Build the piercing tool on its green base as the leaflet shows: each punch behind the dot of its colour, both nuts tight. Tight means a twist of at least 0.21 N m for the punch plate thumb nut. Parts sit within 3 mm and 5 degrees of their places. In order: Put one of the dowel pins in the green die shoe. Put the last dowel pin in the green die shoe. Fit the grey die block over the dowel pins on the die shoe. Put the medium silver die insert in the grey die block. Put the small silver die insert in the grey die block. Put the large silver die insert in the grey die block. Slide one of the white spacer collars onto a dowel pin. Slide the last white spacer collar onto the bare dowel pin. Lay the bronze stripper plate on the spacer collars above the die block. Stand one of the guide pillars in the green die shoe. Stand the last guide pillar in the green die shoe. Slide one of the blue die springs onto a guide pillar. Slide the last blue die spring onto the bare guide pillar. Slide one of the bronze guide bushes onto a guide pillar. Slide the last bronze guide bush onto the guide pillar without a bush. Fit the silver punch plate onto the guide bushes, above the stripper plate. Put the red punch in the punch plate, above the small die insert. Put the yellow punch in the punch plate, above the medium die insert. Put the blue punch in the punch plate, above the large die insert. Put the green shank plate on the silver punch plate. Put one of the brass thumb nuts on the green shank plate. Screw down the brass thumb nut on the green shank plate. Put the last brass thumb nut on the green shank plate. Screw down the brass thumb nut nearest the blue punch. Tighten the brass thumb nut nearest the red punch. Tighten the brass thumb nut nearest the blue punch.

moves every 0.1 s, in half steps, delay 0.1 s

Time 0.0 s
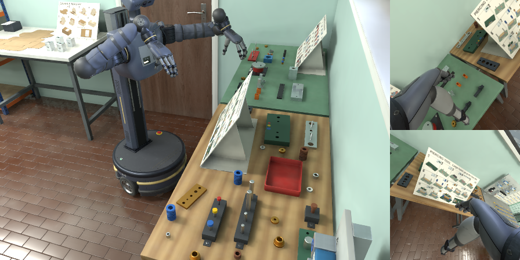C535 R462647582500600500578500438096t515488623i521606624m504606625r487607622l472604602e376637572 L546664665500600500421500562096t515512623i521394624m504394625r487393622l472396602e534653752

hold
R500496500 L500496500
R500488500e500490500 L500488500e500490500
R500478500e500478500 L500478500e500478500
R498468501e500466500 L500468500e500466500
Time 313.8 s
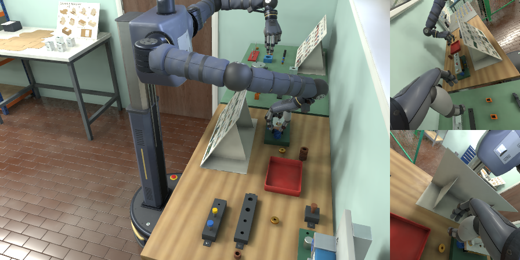C535 R573678508493600506410491542020t515529625i524564626m506565625r490540566l479539559e529610481 L588646639500600500498500600057t515489624i524418625m506417626r490460566l479460559e522604703

hold
hold
hold
hold
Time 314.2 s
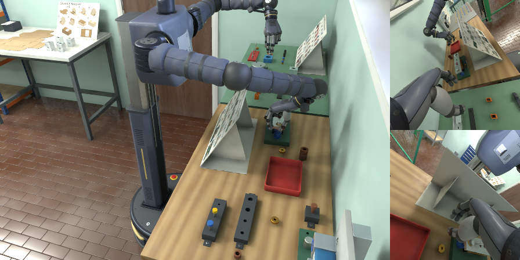C535 R573678508493600506410491542020t515529625i524564626m506565625r490540566l479539559e529610481 L588646640500600500498500600057t515489624i524418625m506417626r490460566l479460559e523604703

R495502477500504500500t500495500i500505500m500505500
R491502453500506500500
R487506426500510500500
R482508406499514499500e470498451
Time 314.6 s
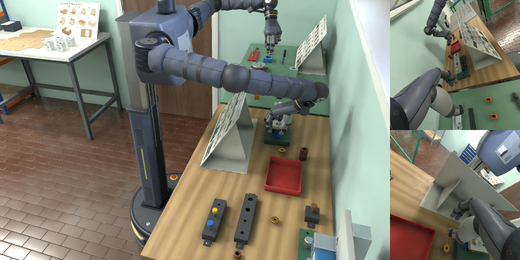C535 R572679501493600506411491545029t515525625i524568626m506569625r490540566l479539559e527610478 L588646640500600500498500600057t515489624i524418625m506417626r490460566l479460559e523604703

R475508396499516499500e465496447
R470508395500516500500e460500450
R462508398500518500500e458498448
R456508400499518499500
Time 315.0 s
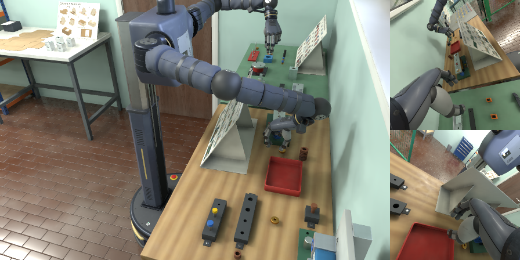C535 R566681479494600507418492556030t515524625i524569626m506570625r490540566l479539559e520610467 L588646640500600500498500600057t515489624i524418625m506417626r490460566l479460559e523604703

R449508404497516500500
R442510409497516500500
R433508414499518499500
R428508420500518500500e433492451
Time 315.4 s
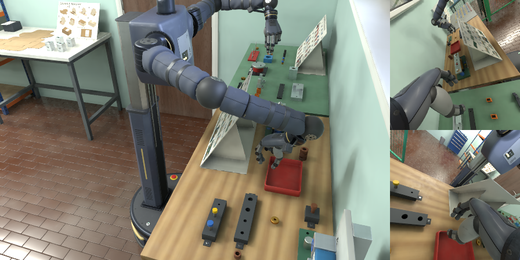C535 R554683458496600506426493566030t515524625i524569626m506570625r490540566l479539559e508610456 L588646640500600500498500600057t515489624i524418625m506417626r490460566l479460559e523604703

R422508425499518501500e427488456
R418508432497518500500e424492456
R412508438497516500500e414490461
R408508442499516499500
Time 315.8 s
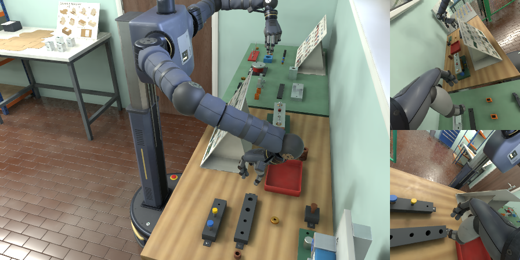C535 R537685442497600505436494576030t515524625i524569626m506570625r490540566l479539559e492609445 L588646640500600500498500600057t515489624i524418625m506417626r490460566l479460559e523604703

R403508449500516500500
R404510456499516501500
R416528465499514501500
R433544474500510500500
